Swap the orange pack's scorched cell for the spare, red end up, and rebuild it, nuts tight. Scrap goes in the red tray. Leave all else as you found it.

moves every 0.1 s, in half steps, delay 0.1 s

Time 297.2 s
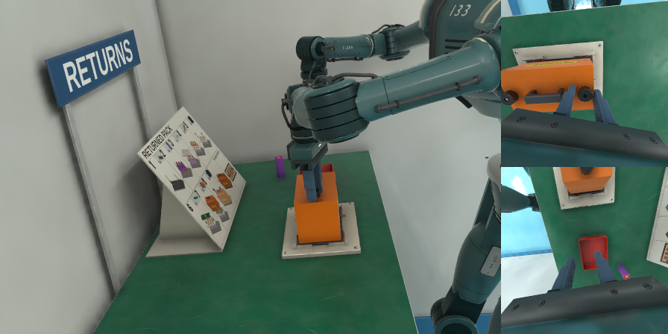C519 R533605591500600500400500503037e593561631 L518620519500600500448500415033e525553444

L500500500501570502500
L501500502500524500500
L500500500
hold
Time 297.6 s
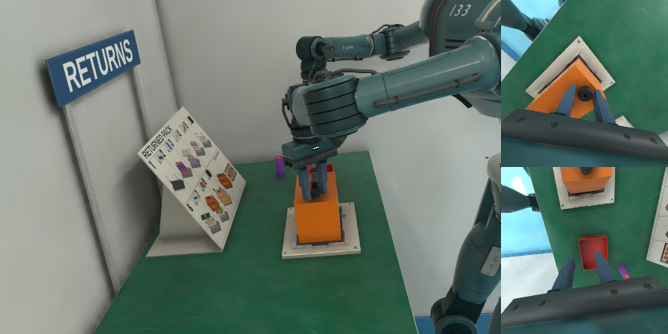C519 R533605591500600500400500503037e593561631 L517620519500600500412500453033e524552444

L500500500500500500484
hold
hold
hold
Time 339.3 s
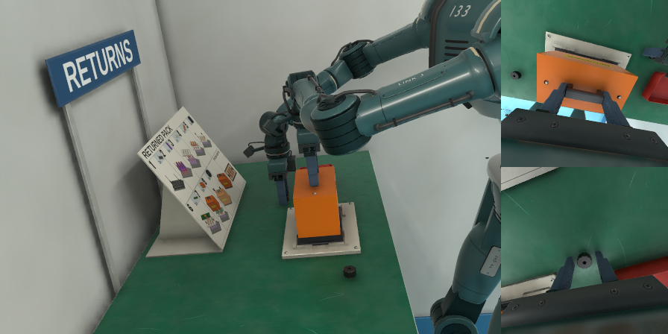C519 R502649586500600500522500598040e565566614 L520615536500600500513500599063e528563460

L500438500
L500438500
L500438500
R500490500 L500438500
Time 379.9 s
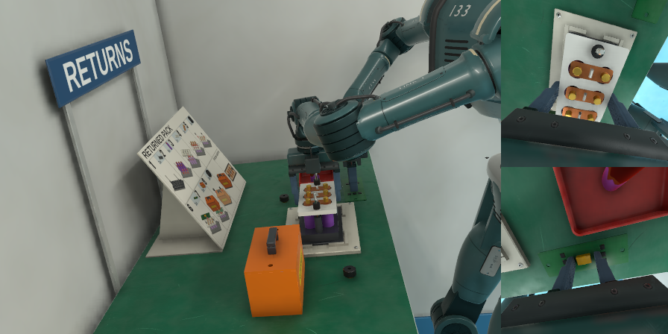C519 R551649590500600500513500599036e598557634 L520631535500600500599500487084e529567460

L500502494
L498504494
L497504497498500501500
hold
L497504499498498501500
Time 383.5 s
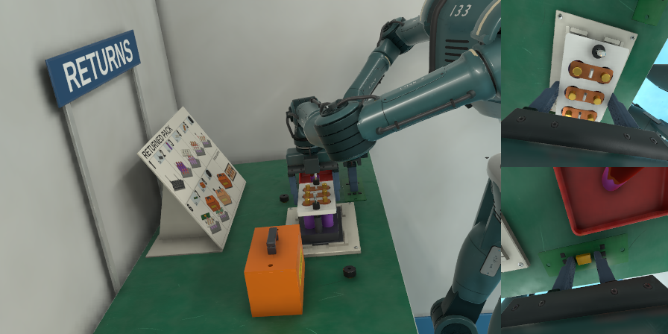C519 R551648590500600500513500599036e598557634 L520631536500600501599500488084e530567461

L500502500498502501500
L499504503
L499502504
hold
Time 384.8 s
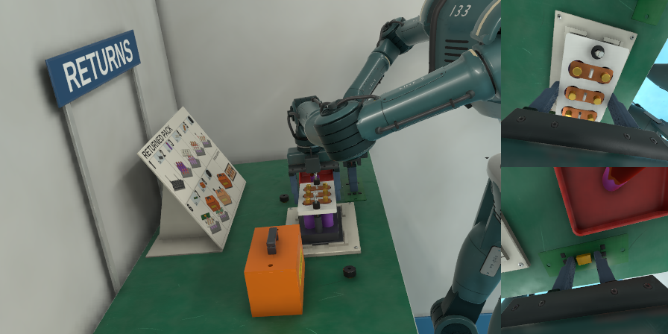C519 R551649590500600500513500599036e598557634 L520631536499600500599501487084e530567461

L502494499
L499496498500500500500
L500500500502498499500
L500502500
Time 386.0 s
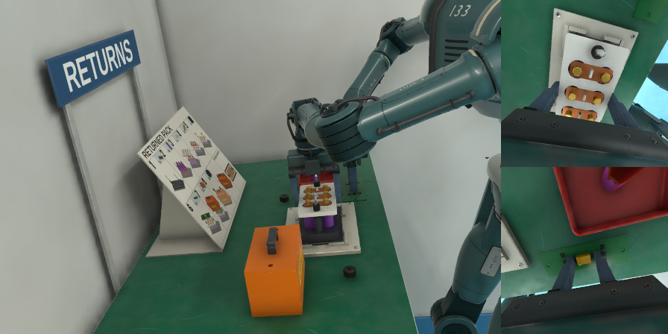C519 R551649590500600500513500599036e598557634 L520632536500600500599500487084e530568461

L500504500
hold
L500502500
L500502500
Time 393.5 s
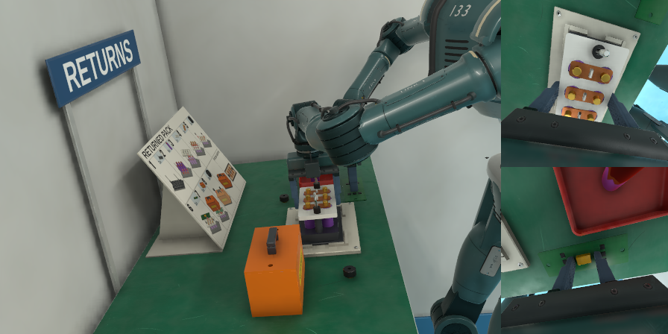C519 R551649590500600500513500599036e598557634 L520634536500600500599500488084e530569461

L498502494
L496502495
L495502498
L492504496
L492502496
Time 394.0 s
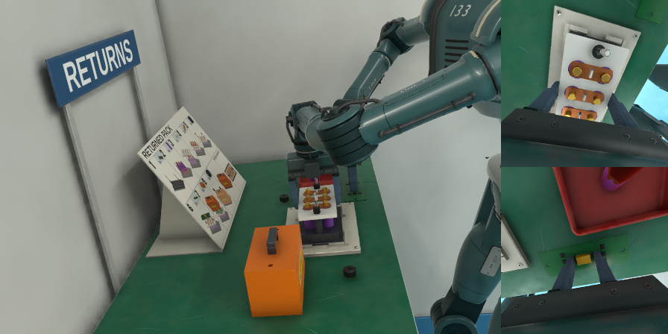C519 R551649590500600500513500599036e598557634 L520634535501600500599499488084e530569461

L491502499
hold
L494502500498496501500
L496502501
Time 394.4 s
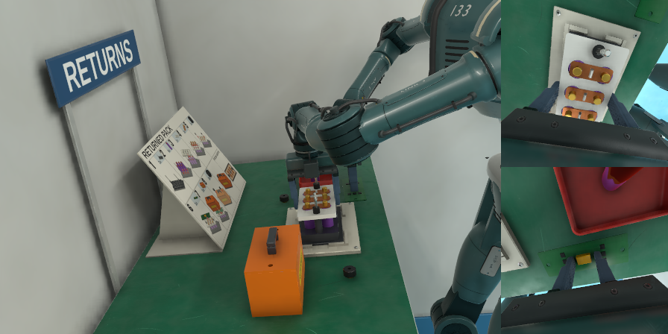C519 R551648590500600500513500599036e598557634 L519634535501600500599499487084e530569461

L498502501499498503500
L498502501499502503500
L499502498500506500500
hold
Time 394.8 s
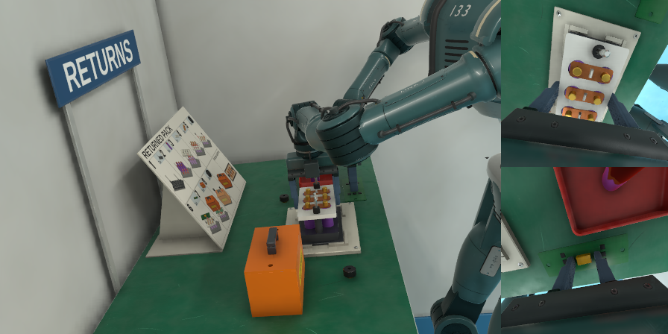C519 R551649590500600500513500599036e598557634 L519634536500600500599500488084e530569461

L502502499
L500502500498498501500
L502502499498494501500
L500502500500494500500
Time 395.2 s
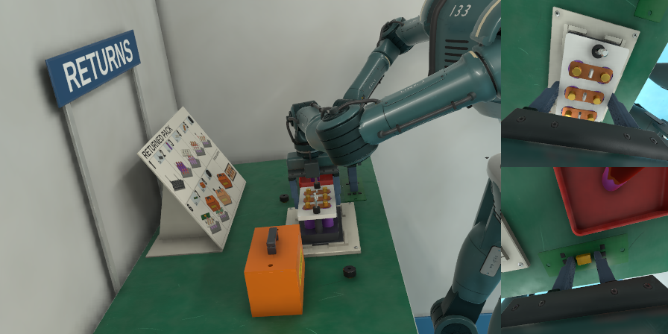C519 R551649590500600500513500599036e598557634 L520634535500600500599500487084e530569461

L499502503
hold
hold
L501502504
L502502506
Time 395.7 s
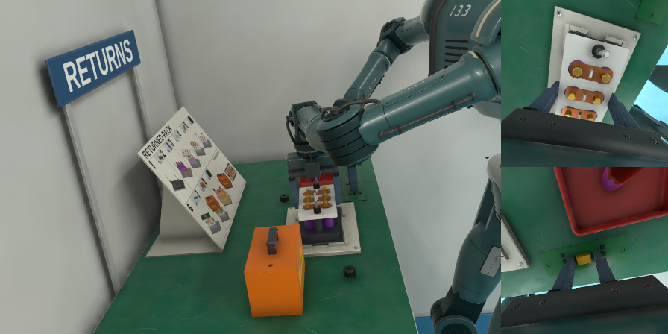C519 R551649590500600500513500599036e598557634 L520634536500600500599500489084e530569461

L503502508
L504502505
L506502504
L508500504
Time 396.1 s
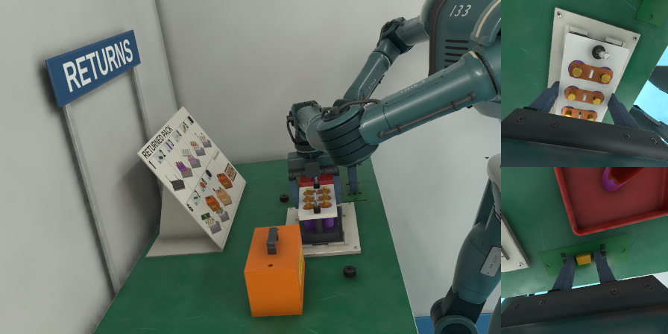C519 R551649590500600500513500599036e598557634 L520634536500600500599500489084e531569461

L508500506
L510502505
L510502503
L507504502
L504502501
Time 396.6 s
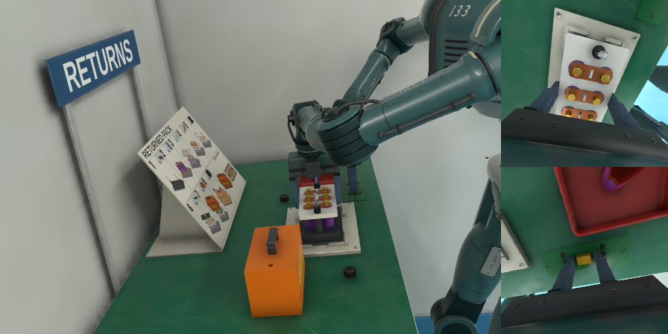C519 R551649590500600500513500599036e598557634 L520634536500600500599500489084e530569461

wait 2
L498500501
L498498501
L501496504
L504496505501500502500
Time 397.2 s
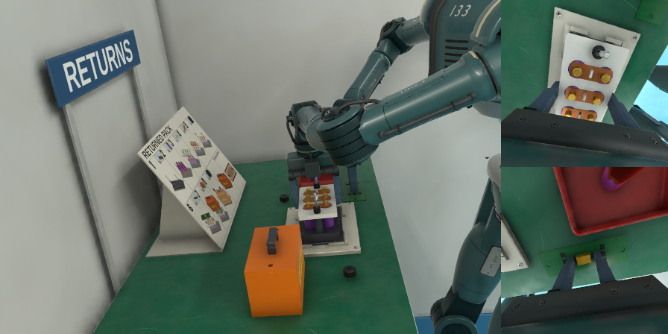C519 R551649590500600500513500599036e598557634 L520634536501600500599500489084e531569461

L503498503
L503500503
L503502503
L503504503
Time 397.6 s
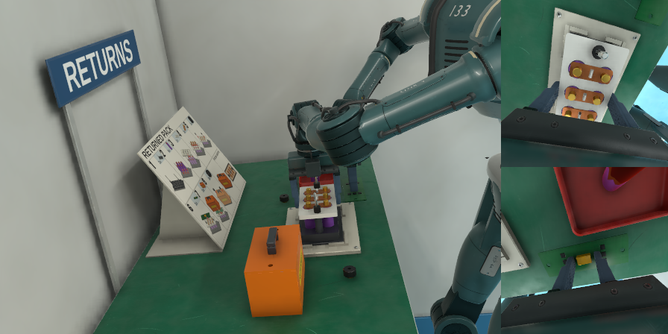C519 R551649590500600500513500599036e598557634 L520633536500600500599500489084e531569461

L504502505
L506502504
L508502506
hold
L508502504
L505502502
L503502501501502497500
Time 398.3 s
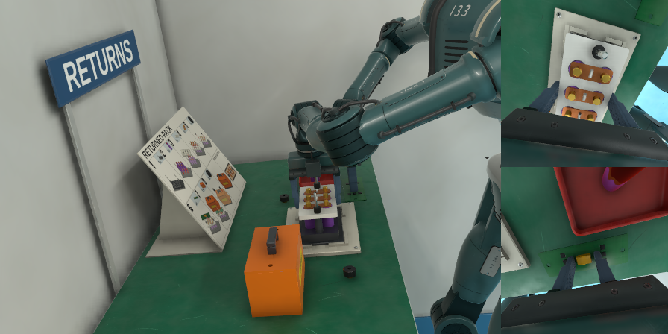C519 R551649590500600500513500599036e598557634 L520634536499600500599501489084e531569461

hold
L500502500500502500500
L497502499
L497502499500498500500
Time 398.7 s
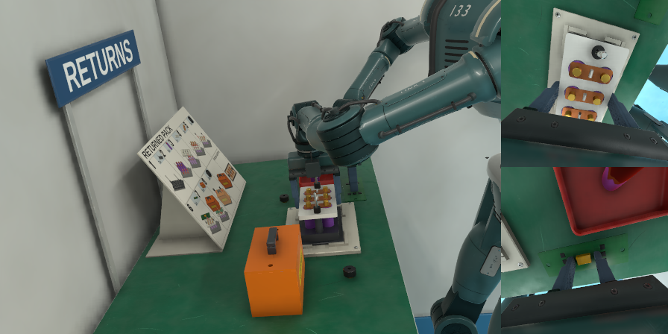C519 R551649590500600500513500599036e599557634 L520634536500600500599500488084e531569461

L497502499500496500500
L500502500500496500500
L500502500500496500500
L499502498
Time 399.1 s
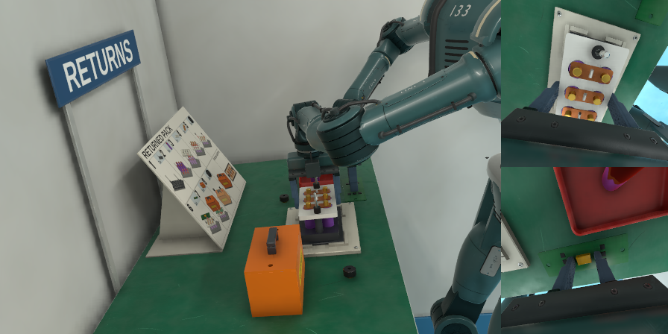C519 R551649590500600500513500599036e598557634 L520634536500600500599500489084e531569461

L501502497
L503502497
hold
L504502494
L506502494
hold
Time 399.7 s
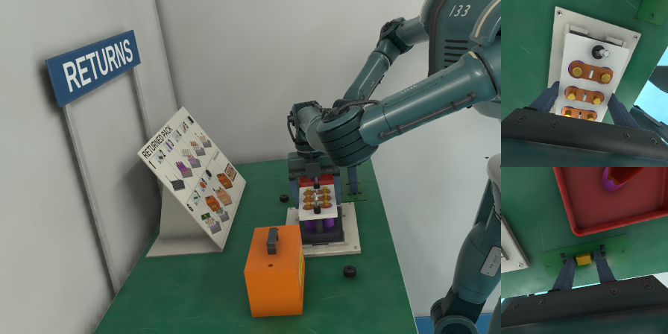C519 R551649590500600500513500599036e598557634 L520634536500600500599500489084e530570461

L507504495499500498500
L503504497499504498500
L502504499499506498500
L498504501500506500500
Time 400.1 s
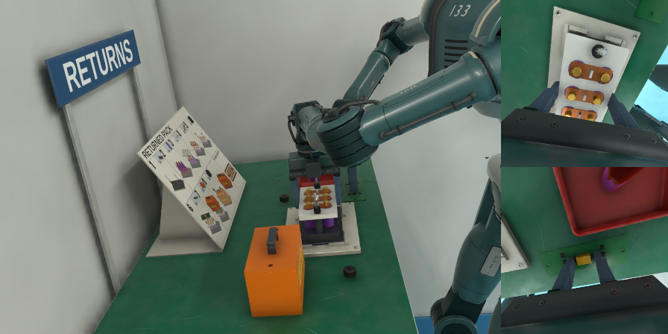C519 R551649590500600500513500599036e598557634 L520634535500600500599500488084e530569460

L496502501
L499502503500500500500
L499502503500496500500
L498502501500492500500
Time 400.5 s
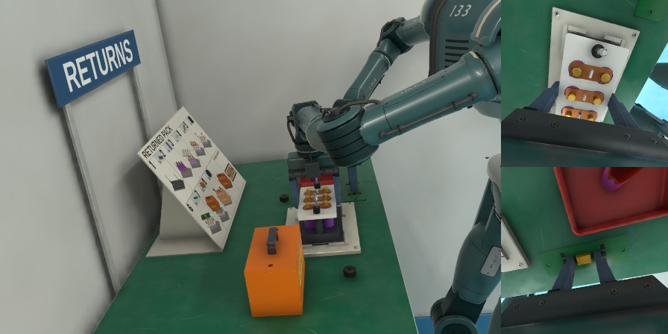C519 R551649590500600500513500599036e598557634 L520634536500600500599500486084e531569461

L498502501500492500500
L499502498500494500500
hold
L497502497
L496502495
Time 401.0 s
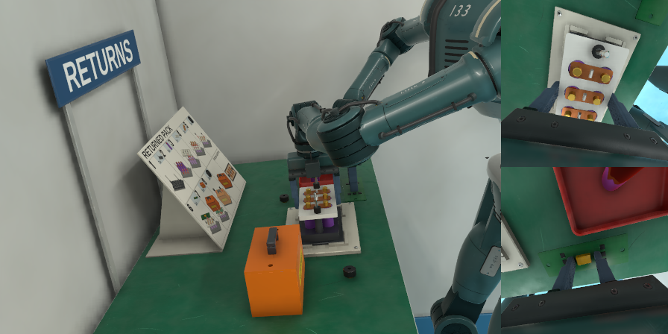C519 R551649590500600500513500599036e598557634 L520634536500600500599500489084e531570461

L494502494
L494502494
L491502493
L500500500500500500500
hold
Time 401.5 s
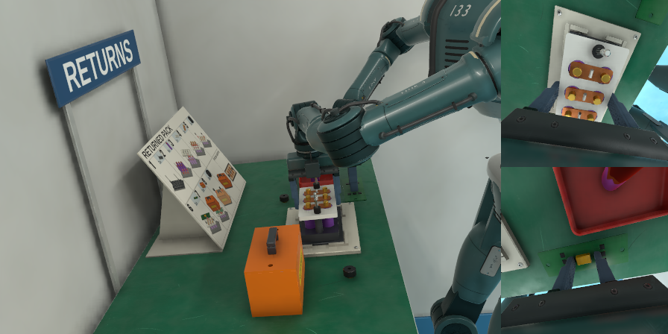C519 R551649590500600500513500599036e599557634 L520634535501600500599499489084e531570461

hold
hold
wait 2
L500502500500502500500
L500506500
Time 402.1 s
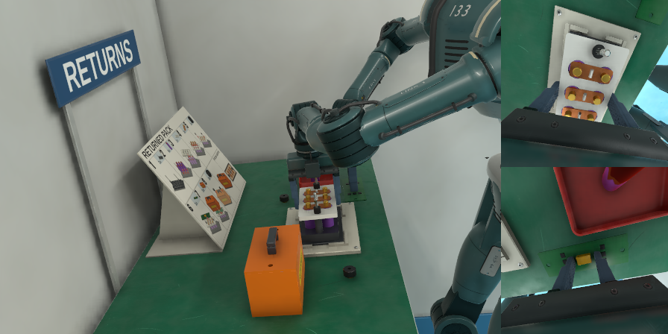C519 R551649590500600500513500599036e598557634 L520634535501600500599499489084e531570461

L500508500500502500500
L500500500500500500500
hold
hold
hold
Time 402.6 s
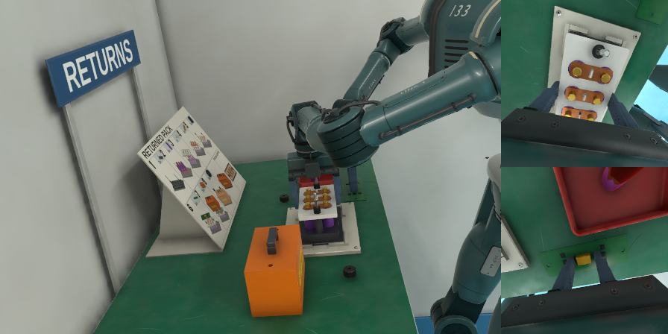C519 R551649590500600500513500599036e598557634 L520634535500600500599500489084e531570461

hold
hold
R500500500500500500482 L500500500500502500512
hold
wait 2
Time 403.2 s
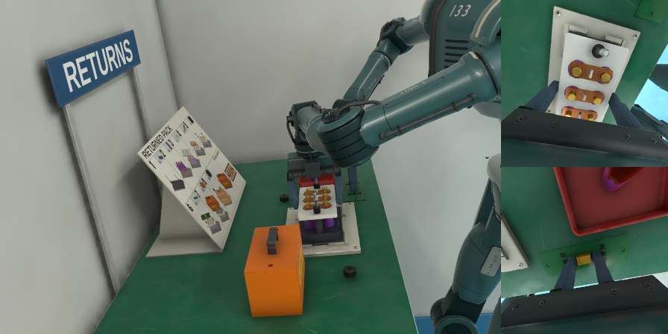C519 R551649590500600500513500599032e598557634 L520634535500600500599500488092e531570461

hold
hold
R500500500500500500492 L500496500
L500482500
R500496500 L500462500
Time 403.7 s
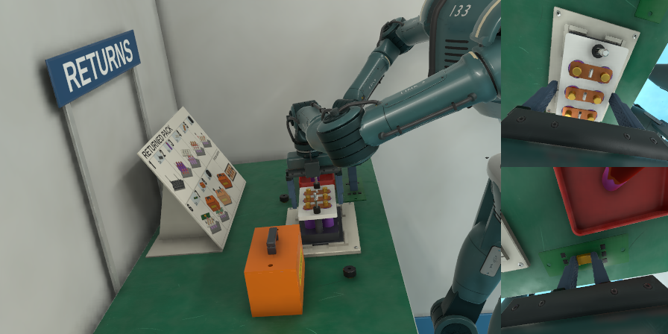C519 R551649590500600500513500599025e598557634 L520633535500600500599500488096e531570461

R500480500 L500442500
R499460498 L500428500
R496430495 L499430498
R492408488 L497440491498494501500
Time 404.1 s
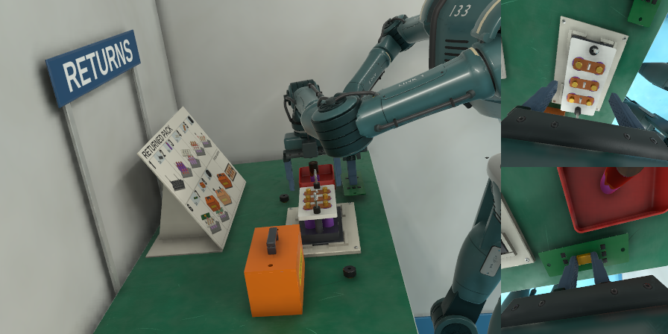C519 R551642590500600500513500599025e600556634 L520620536500600500599500488096e529565460

R485400474 L479460459498468501500
R478402461 L461480425500442500500
R470410445 L450494405500428500500e493498412
R464422432 L449502403500424500500
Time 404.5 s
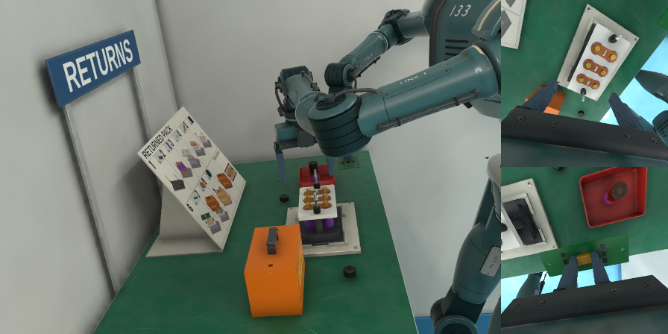C519 R547621583500600500513500599025e599551635 L514612524500600500598500518096e527561452

R456436422500502500500 L450506403500422500500
R452452415e399502459 L450510403500422500500
R449466408e395502447 L449512401500422500500
R446480406e398504438 L450512403500424500500
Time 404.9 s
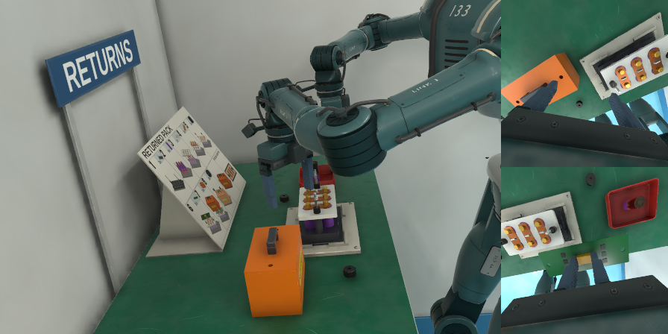C519 R537608566500600500514500599025e581552629 L503614503499600500572500569096e528563433

R446492405 L450514405500424500500
R448504404 L453512413500430500500
R449518408501502502500 L466510433500448500500
R455530420 L479506459500466500500
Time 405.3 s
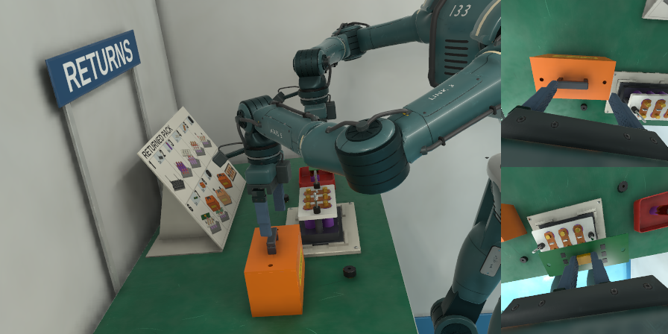C519 R525607545501600500514500599025e560553613 L493616483499600500526500597096e532564419

R475536453 L489502481498484501500
R493532486
R500518500 L501500502500500500500
R501506502
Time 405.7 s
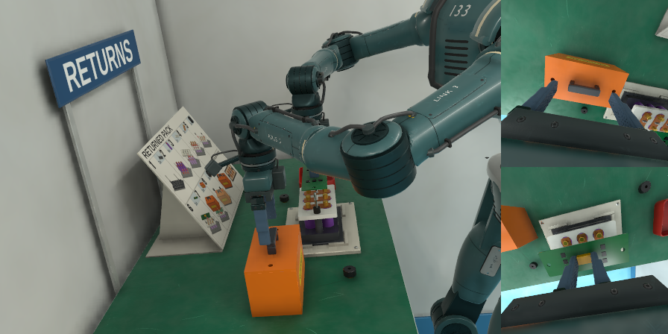C519 R521614536500600500515500599025e552557603 L491617479499600500515501599096e533564416

R501502502
hold
hold
hold
R500502500 L504502499
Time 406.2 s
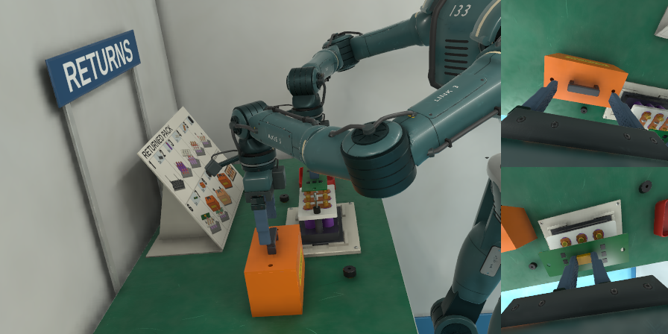C519 R521614536500600500515500599025e552558603 L491617479499600500515500599096e533564416

R500504500 L508504497499498498500
R499506498 L508506497499496498500
R499510498 L504508499
R498510501 L500510500
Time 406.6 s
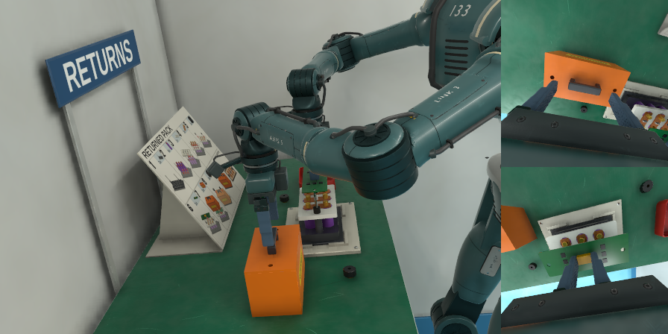C519 R521615536500600500515500599025e552558603 L492618479500600500514500599096e534565416

R498510501 L500512500
R500510500 L501510502
R502510499 L500510500
R500510500 L500510500
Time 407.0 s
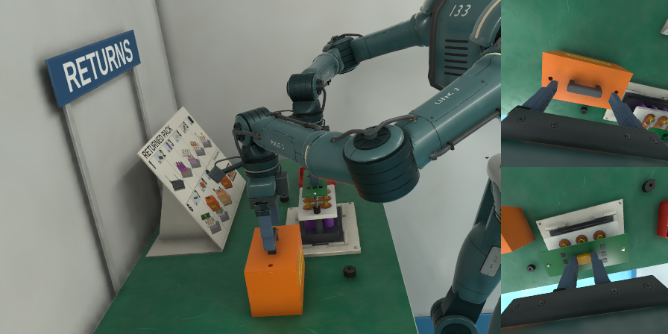C519 R521618536500600500515500599025e553559603 L492620479500600500514500599096e534566416

R500510500 L500510500
R500510500 L498510501
R500512500 L500512500
R500512500 L500512500
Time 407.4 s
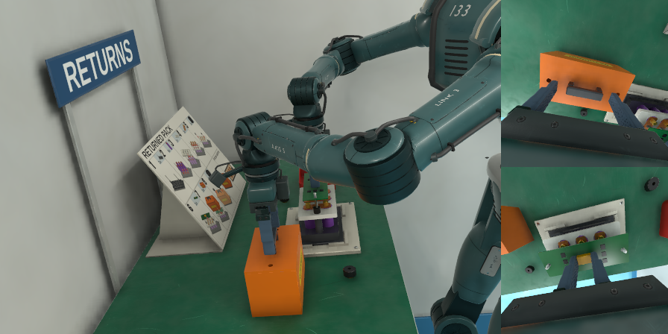C519 R521620536500600500515500599025e553560603 L492623479500600500514500599096e534567416

R500510500 L500510500
R500510500 L500508500
R500510500
R500510500
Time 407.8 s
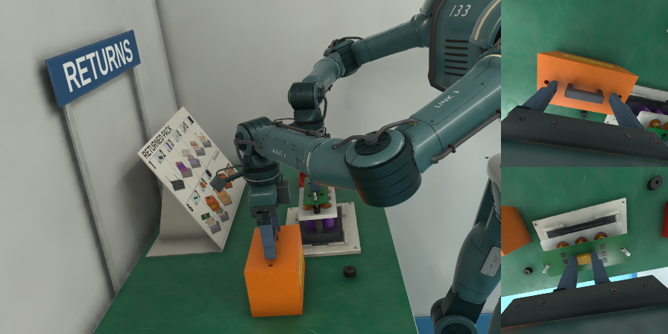C519 R521623536500600500515500599025e553561603 L492625479500600500514500599096e534568416

R500510500
R500512500
R500512500
R500508500
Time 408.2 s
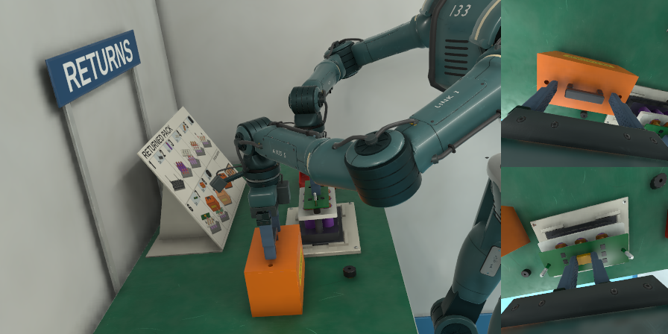C519 R521625536500600500515500599025e553562602 L492625479500600500514500599096e534568416

R500504500
hold
hold
R500500500500500500500
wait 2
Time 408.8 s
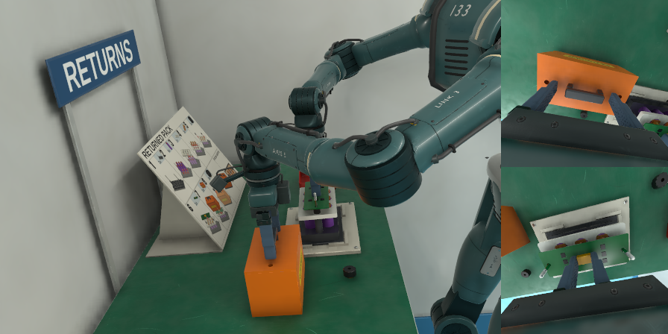C519 R521625536500600500515500599025e553563602 L492625479500600500514500599096e534568416

hold
R500500500500500500512 L500500500500500500460
L500500500500500500460
L500500500500500500461
